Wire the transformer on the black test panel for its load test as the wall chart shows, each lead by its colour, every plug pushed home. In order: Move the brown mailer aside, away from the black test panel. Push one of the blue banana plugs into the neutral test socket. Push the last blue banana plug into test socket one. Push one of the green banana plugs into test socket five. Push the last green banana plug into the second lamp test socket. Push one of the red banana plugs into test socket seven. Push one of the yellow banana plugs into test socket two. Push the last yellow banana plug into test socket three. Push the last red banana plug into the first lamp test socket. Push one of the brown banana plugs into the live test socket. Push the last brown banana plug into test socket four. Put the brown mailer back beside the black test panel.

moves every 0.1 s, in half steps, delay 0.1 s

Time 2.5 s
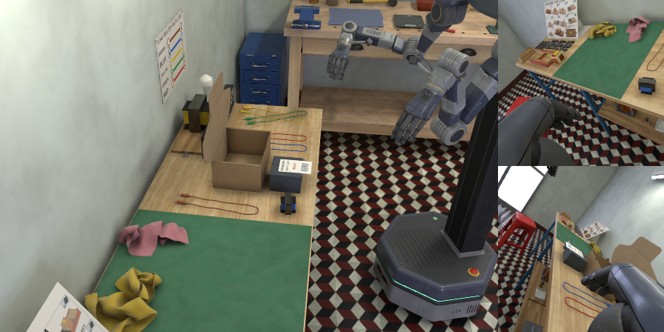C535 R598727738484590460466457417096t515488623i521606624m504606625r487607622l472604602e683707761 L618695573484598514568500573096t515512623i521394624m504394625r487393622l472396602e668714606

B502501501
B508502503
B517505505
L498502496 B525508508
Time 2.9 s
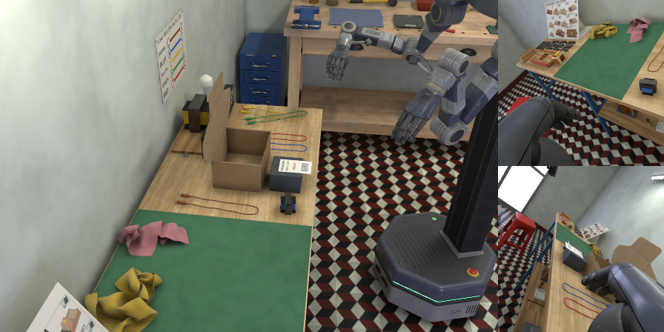C535 R595727736484590459467456416096t515488623i521606624m504606625r487607622l472604602e679707759 L616694572483598514567501574096t515512623i521394624m504394625r487393622l472396602e665714604

L496504494502500498500 B533510511
B539512513
R500498498 B545514514
B550515516
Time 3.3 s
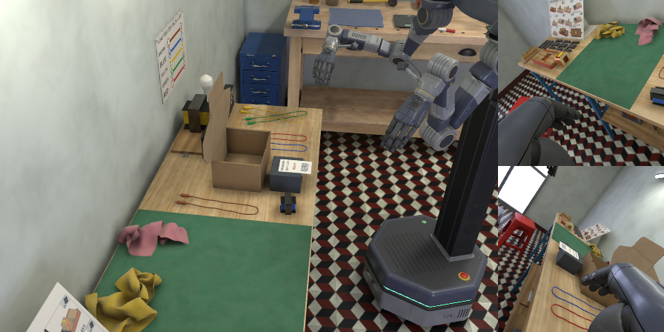C535 R579727725486590459470456415096t515488623i521606624m504606625r487607622l472604602e665707753 L606695561484598514565500576096t515512623i521394624m504394625r487393622l472396602e656714598

B554516518
B556517519
B558518519
B558518519
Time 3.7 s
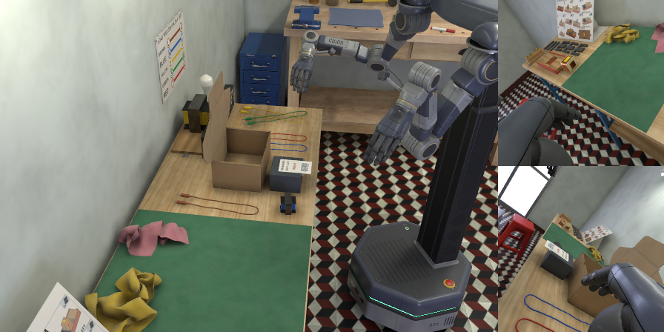C535 R553727707488590458474456414096t515488623i521606624m504606625r487607622l472604602e639707739 L588695545483598513561500579096t515512623i521394624m504394625r487393622l472396602e637714584

B557518519
B555518518
B552516517
L504498500 B548515516
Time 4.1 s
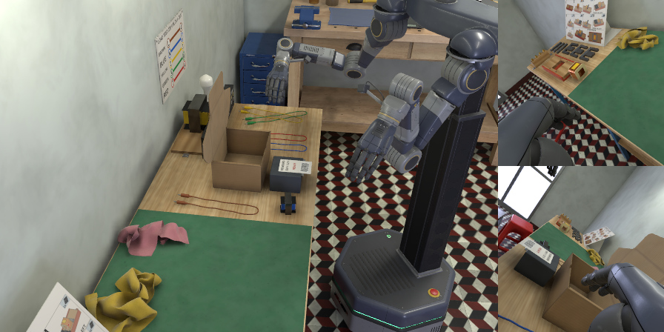C535 R527727685490590458479457412096t515488623i521606624m504606625r487607622l472604602e611707723 L572695525482598512556500583096t515512623i521394624m504394625r487393622l472396602e618714567

B543513514
B537511512
R504498500 B530509510
B522507508
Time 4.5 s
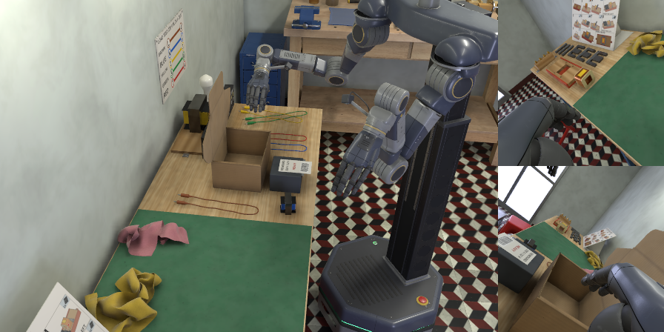C535 R508727667492590457483457411096t515488623i521606624m504606625r487607622l472604602e587707707 L560695510482598512552499585096t515512623i521394624m504394625r487393622l472396602e602714552

B514504505
hold
hold
hold
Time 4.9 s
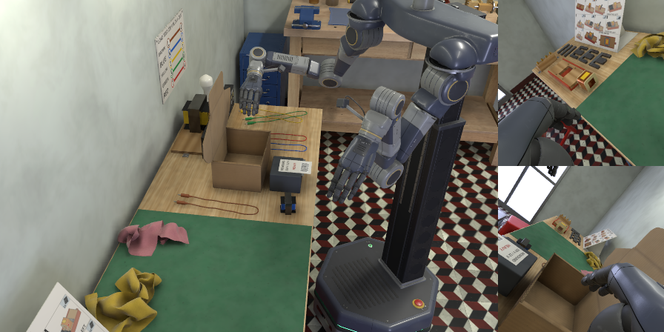C535 R504727664493590457484457411096t515488623i521606624m504606625r487607622l472604602e583707704 L558695507482598512552499586096t515512623i521394624m504394625r487393622l472396602e600714549

hold
hold
hold
hold
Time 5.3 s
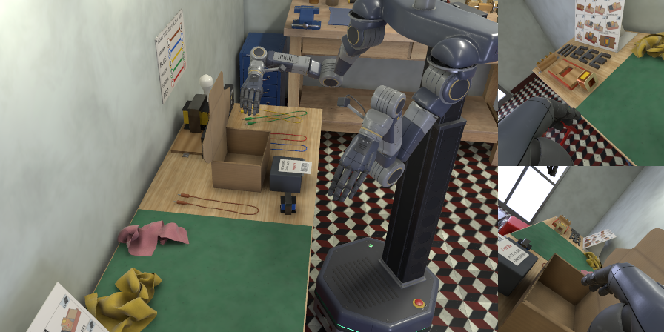C535 R505727664493590457484456411096t515488623i521606624m504606625r487607622l472604602e583707704 L558695508482598511552500586096t515512623i521394624m504394625r487393622l472396602e600714550

hold
hold
R486506492t500507501i500493501m500492500r500493500l500495503
R468514482t500512501i500488501m500488500r500488500l500491505
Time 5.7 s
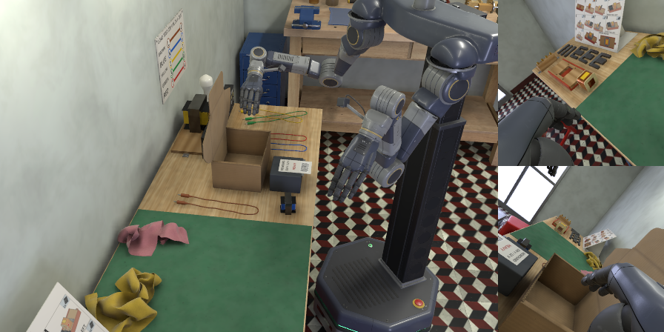C535 R504727664493590457484456411096t515488623i521605624m504606625r487607622l472604602e583707704 L558694508482598511552500586096t515512623i521394624m504394625r487393622l472396602e600714550

R460522471t500512501i500487501m500488500r500488500l500491504
R465530465t500512500i500489500m500488500r500488500l501490504
R482544476500500502500t500512500i500489500m500488500r500488500l501492503
R498558492t500513500i500489500m500488500r500488500l500487502
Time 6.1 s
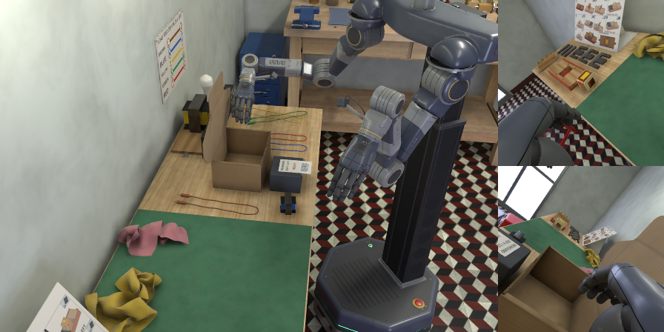C535 R496734658493590457484457411071t515503624i521589626m504590625r488591622l472592608e576706702 L558695507482598511552500586096t515512623i521394624m504394625r487393622l472396602e600714550

R504558500t500513500i500489500m500488500r500488500l500486501
R504552500t500503500i500499500m500499500r500494500l500494500e498504494
R502540498t501517498i500491499m500496499r500495500l500497499
R500526500t500502500i500495500m500495500r500496500l500498500
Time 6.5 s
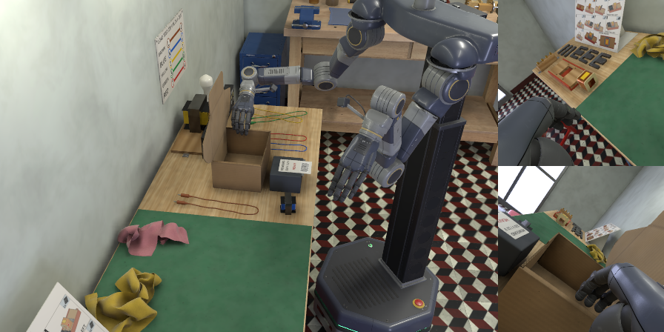C535 R496746658492590457484456411050t515515624i521580626m504580625r488578622l472580610e576708699 L558694507482598511552500586096t515512623i521394624m504394625r487393622l472396602e600714550

R502512500t500502500m500495500r500497500
Rt500501500i500498500m500499500
Rt500499500i500501500m500499500
Ri500501500
Rt500502500i500496500m500496500r500496500l500497500
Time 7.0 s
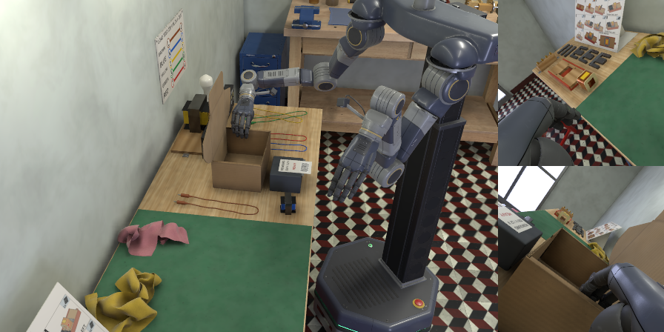C535 R496749658492590457484456411039t515521624i521574625m504575625r488575622l472577610e576708699 L558695507482598511552500586096t515512623i521394624m504394625r487393622l472396602e600714550

Rt500504500m500495500r500495500l500496500
Ri500495500m500495500r500495500
Rt500503500i500495500m500495500r500495500l500496500
Rt500503500i500495500m500495500r500495500l500496500
